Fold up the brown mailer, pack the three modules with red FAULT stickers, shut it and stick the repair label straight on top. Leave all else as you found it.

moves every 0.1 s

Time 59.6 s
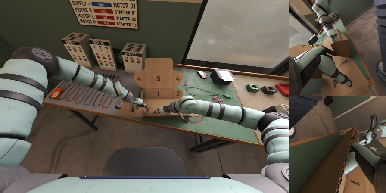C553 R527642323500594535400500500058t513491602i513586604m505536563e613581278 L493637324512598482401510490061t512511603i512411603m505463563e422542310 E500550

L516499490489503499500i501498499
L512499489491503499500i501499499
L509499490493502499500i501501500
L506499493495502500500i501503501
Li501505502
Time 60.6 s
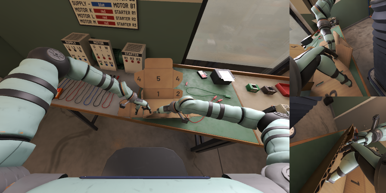C553 R527642323500594535400500500058t513491602i513587604m505536563e613581278 L498636319511594468401510493056t512511603i514420606m505463563e429543312 E500550

hold
L495498502504499500500t501498501i500505501
L483496506511498501500
L474495509517497501500t500496501i499497500
L470495510518497501500t500496501i499492499
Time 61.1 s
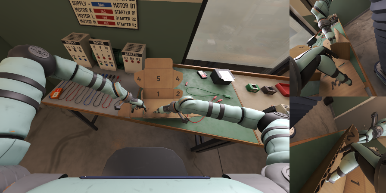C553 R527642323500594535400500500058t513491602i513587604m505536563e613581278 L490635323511598487401510491052t513508604i513422607m505463563e421540310 E500550

L469496510515498501500t500496501i500495499
L471498510509499500500t500496501i500500499
L474500509504500498500t500488502i500511501m500500498
L475501508501501497500t500499500i500499500m500501500
Ri503487503 L474502508501502498500t500498497i500502493m500501500
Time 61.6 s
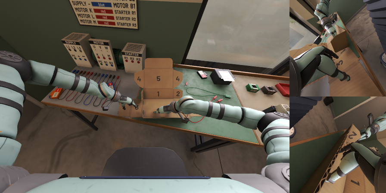C553 R527642323500594535400500500058t513491602i513587604m505536563e613581278 L476635328514599499401514491042t513499606i513424607m505463562e406541304 E500550

L475503507501503498500i500499493m500500501
L477503506501503497500t500496492i500503491
L478503506501502497500i500502494
L480503505500502498500t500493490i500504494
L482503505500502498500i500504494
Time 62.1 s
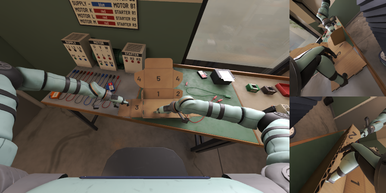C553 R528642323499594535400500500058t513491602i513586605m505536563e613581278 L463637331519598500402519497036t513495596i513428595m505463563e398545299 E500550

L485502504501502498500t500495494i500504495
L488502503501502499500t500496496i500504497
L492501502t500495498i500504499
L497500501t500495499i501505499m500500499
L499499501500500500500t500488498i501511497m500500497
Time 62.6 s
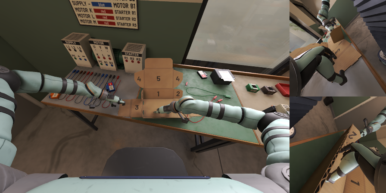C553 R528642323500594535400500500058t513491602i513586605m505536563e613581278 L458638333521598500402521499026t513488591i513435591m505463562e396547298 E500550

L500499500t500498500i500501500m500500499
Lt500501500m500500501
hold
hold
hold
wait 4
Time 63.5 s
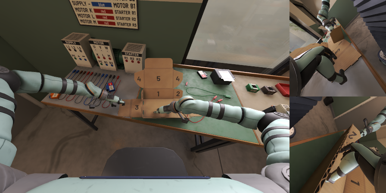C553 R528642323500594535400500500058t513491602i513586605m505536563e613581278 L458638333521598500402521500025t513487590i513435591m505463563e395547298 E500550

L503505500
Ri502488502 L505511500500500501500
L505512500
L505511500500500501500
L506507500
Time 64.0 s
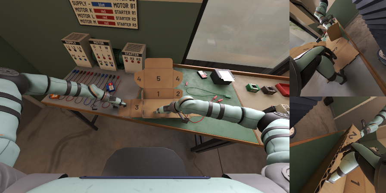C553 R528642323500594535400500500058t513491602i513586604m505536563e613581278 L460644333520598500402520500025t513487590i513435591m505463563e398551299 E500550

L506503500
L507500500
L508500500
Ri503488503 L506496501500500498500
L504492500500500495500
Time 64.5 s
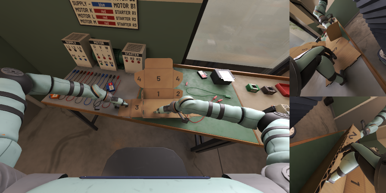C553 R528642323499594535400500499058t513491602i512586604m505536563e614581278 L462644333520598500402520499027t514489591i513435591m505463563e399552300 E500550

L504487500500500492500
L505483500500501491500t499497499
Ri504488503 L506481500500501490500t499496498
L508481500500500490500t499495498
L510483500500500492500t499495498
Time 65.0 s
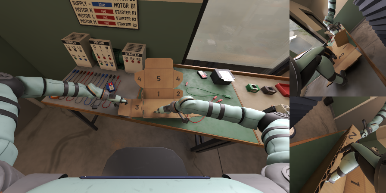C553 R528642323499594535400499499058t513491602i513585605m505536563e614581278 L464636333535594501406535499028t514490591i513435591m505463563e394552296 E500550

L511486500500500494500t499494498
Ri504489502 L509492499500501496500
hold
L506500500t499497499
Lt500498499
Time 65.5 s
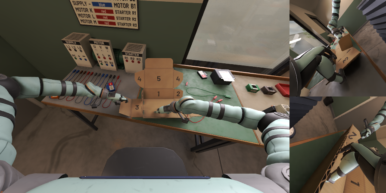C553 R528642323499594535400499500057t513491602i513585605m505536563e614581278 L466631333540592501408540500023t513485590i513435591m505463563e393552295 E500550

Lt500499500
hold
L503502500499500500500
L499505500499500502500t499500500
L495507500500500505500
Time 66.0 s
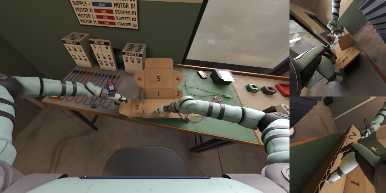C553 R528642323499594535400499500057t513491602i513585605m505536563e614581278 L465632333539592500408539499023t514485590i513435591m505463563e393552295 E500550

L492508500500500507500
L492510500500500508500t499501501
L493515499500501511500
L495518499500501511500t500502501
L498517500500500508500
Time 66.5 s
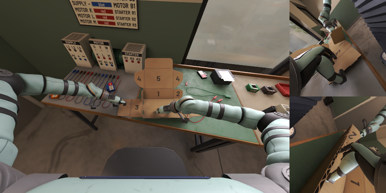C553 R527642323500594535400500500057t513491602i513586605m505536563e613581278 L460640332523597500403523500024t512486591i513435591m505463563e396550298 E500550

L501513501500500505500
L504508500
L509504500
L513501500
L515499500500500499500
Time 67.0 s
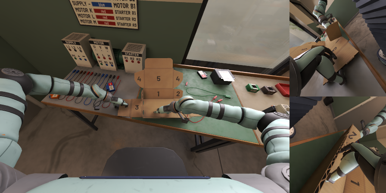C553 R528642323499594535400500500057t513491602i513586605m505536563e613581278 L462645333519598500402519500025t513487591i513435591m505463563e399552300 E500550

L513497500500500497500t501500500
L509492500500500494500
L506485500500500491500
L506480500500500489500
L508476500500500488500t500499500
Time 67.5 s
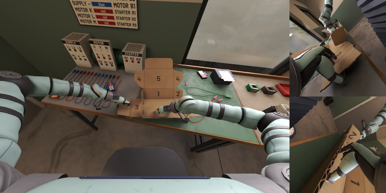C553 R528642323499594535400499500057t513491602i513586605m505536563e613581278 L468639333531595500405531500026t513488591i513435591m505463563e397554298 E500550

L510474500500500489500
L512473500500500491500
L512475500500500494500
L511480500
L510483500
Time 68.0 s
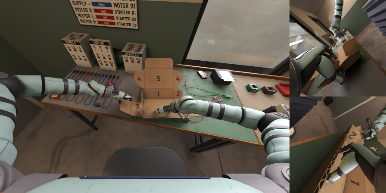C553 R528642323499594535400499500057t513491602i513586605m505536563e613581278 L473626333544590500410544500025t514487591i513435591m505463563e394551296 E500550

L513482500t499499499
L517481500500500501500
L523481500500500503500
L527481500500500505500
L530483501500500507500t500499500
